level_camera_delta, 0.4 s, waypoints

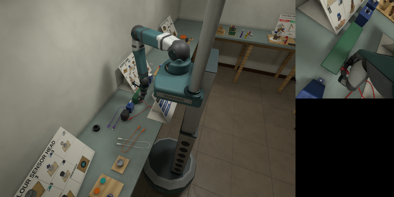R -74 1010 1005, -36 81 -46, 37 58 73, 0, tips 19 36 105, 19 55 108, 7 45 63. Base. Camera 1043, 0 70 72, 100 0 0

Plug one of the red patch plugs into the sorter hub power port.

R492500505501499501501t502520487i505480485m500500500 B500500500
